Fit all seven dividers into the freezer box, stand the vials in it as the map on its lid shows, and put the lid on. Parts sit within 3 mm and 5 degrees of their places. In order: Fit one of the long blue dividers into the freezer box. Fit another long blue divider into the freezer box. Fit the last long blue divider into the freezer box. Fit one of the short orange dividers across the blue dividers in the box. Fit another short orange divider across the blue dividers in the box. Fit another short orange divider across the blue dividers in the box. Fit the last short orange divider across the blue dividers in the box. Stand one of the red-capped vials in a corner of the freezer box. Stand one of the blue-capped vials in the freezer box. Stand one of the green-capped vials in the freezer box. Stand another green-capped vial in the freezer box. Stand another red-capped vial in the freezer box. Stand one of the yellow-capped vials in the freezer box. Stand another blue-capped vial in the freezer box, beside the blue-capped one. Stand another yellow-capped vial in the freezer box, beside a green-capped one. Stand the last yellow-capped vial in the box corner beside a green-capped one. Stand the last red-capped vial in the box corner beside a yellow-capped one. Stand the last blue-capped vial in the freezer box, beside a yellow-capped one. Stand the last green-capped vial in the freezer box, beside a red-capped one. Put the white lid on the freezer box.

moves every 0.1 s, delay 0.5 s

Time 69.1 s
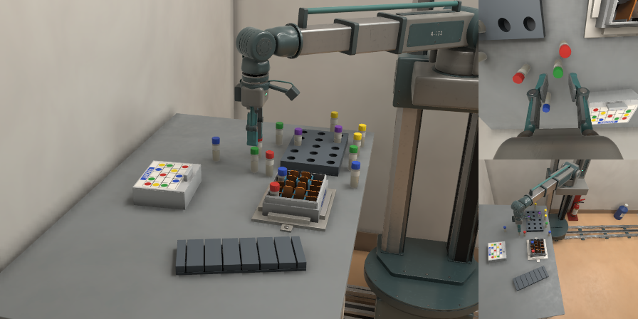C525 R509635580500600500473500404036e530579593

hold
hold
R500500500500500500478
hold
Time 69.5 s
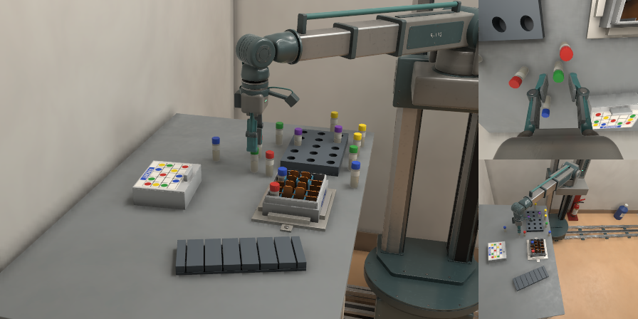C525 R509639580500600500473500404036e530583593

hold
hold
hold
hold
hold
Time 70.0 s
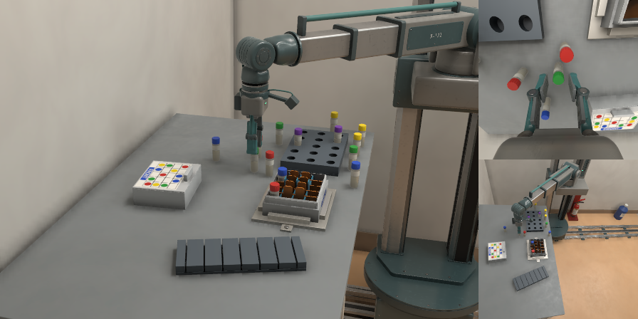C525 R509640580500600500473500404036e530584593

hold
R500492500
R500482499
R501463499
R503449495
R511446483
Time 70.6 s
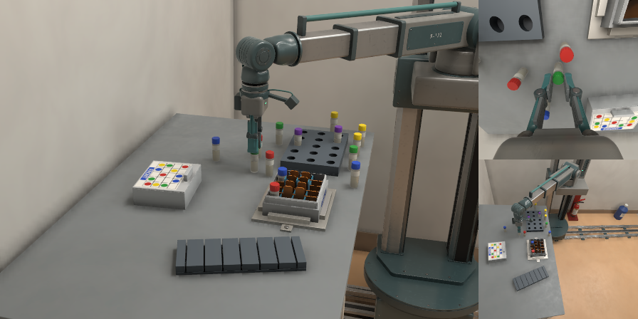C525 R509640580500600500473500404019e530584593

R521454468
R532470452
R539485441
R542495437
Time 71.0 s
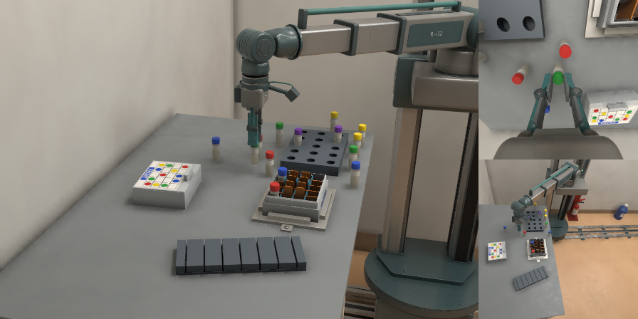C525 R509633580500600500473500404019e530580593

R540500440
R532502452
R522503467
R512503482
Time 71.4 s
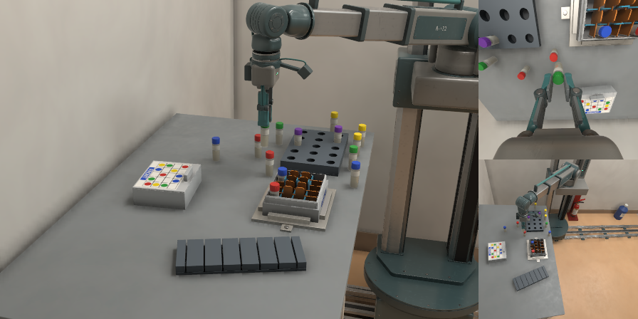C525 R516619570500600500472500404019e535566586

hold
hold
hold
hold
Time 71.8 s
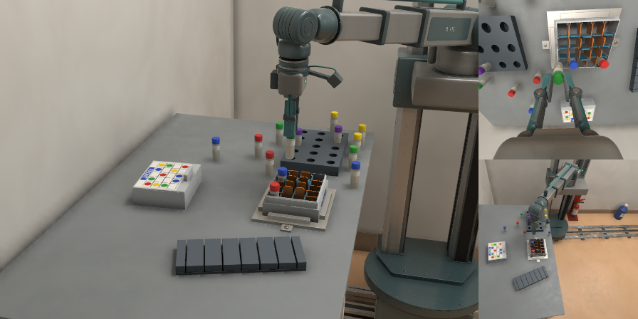C525 R529618551500600501472501404019e546565569

R500505500
R500511501
R500522501
R499531500
R499537500
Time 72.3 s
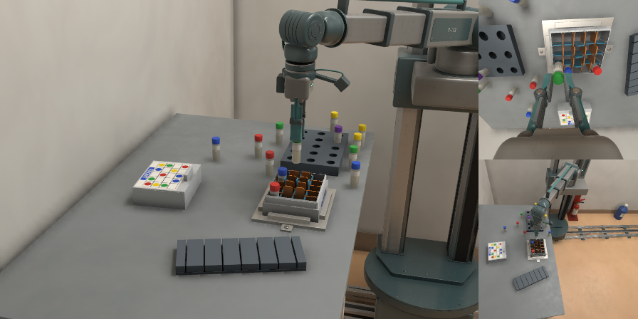C525 R531619548500600500472500404019e549566565

R500538500
R500531500
R500522500500500500510
R500511500500500500508
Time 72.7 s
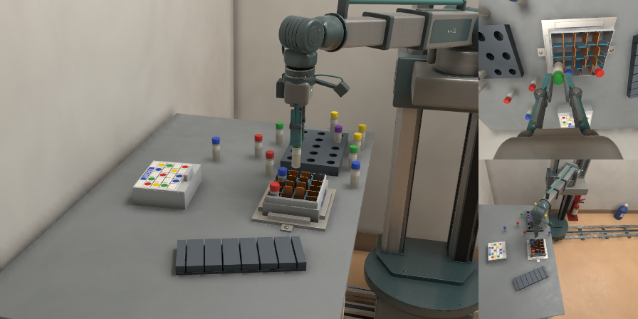C525 R531623548500600500472500404019e549568565

hold
hold
R500500500
hold
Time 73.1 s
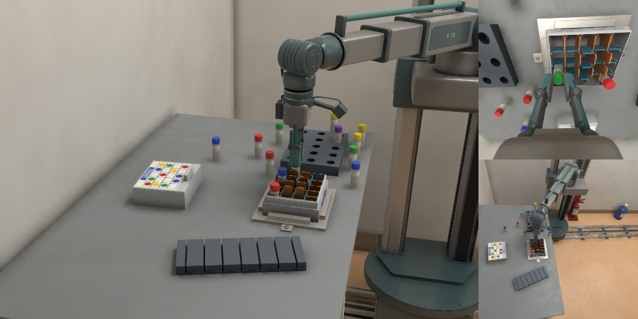C525 R531635548500600500473500404019e549579565

hold
hold
R500499500
R500491500
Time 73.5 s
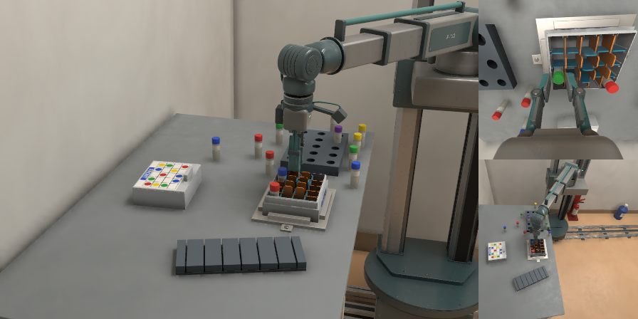C525 R531637548500600500473500404027e549581565

R502482501500500500509
R511475509
R524474519
R541480533
R556488544
R565495552
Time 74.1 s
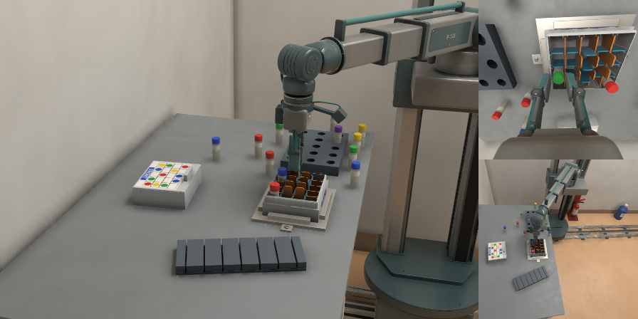C525 R531636548500600500473500404027e549581565

R569500555
R567504554500500500500
R562510550
R546516537
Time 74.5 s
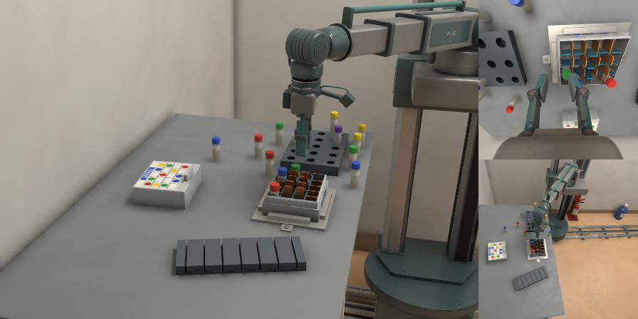C525 R537628553500600500472500404036e555574570

R528520523
R512516510
hold
hold
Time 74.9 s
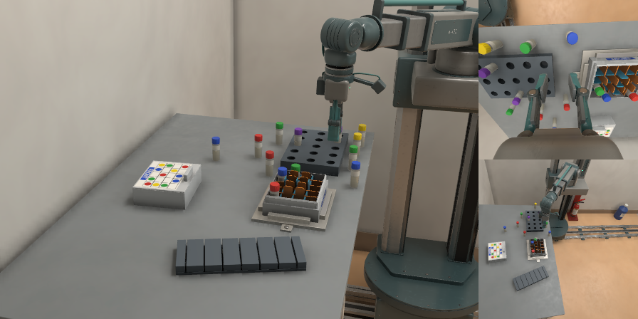C525 R558627571500600500473500404036e576573589

hold
hold
R500506499
R500512500
